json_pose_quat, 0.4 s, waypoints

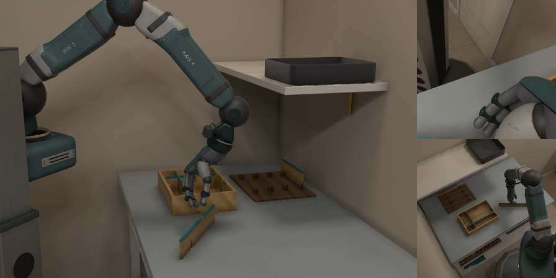R 213 -407 900, -39 -22 -89, 23 92 -33, 16, tips 15 31 125, 24 63 125, 7 62 126. Base. Camera -907 -1031 1350, 86 46 -22, 47 -88 0
{"arm": {"position": [0.213, -0.407, 0.900], "rotation": [0.183, -0.146, -0.962, 0.143], "gripper": 0.016, "thumb": [0.015, 0.031, 0.125], "index": [0.024, 0.063, 0.125], "middle": [0.007, 0.062, 0.126]}, "base": [0.000, 0.000, 0.000]}

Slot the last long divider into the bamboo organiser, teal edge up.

{"arm": {"position": [0.213, -0.408, 0.892], "rotation": [0.114, 0.044, -0.992, 0.036], "gripper": 0.017, "index": [0.024, 0.063, 0.126], "middle": [0.007, 0.063, 0.126]}}
